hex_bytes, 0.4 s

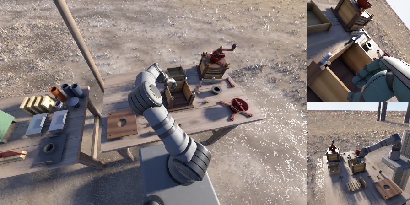R 109 600 553, 2 100 1, 97 -2 24, 17, tips 11 25 103, 18 55 105, 3 55 105. Base. Head -11 54. Camera 1525, 0 81 58, 100 0 0

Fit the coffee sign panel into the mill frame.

88360A7DE7EC81A46CBC78077F880D800800800800800800800800800800800
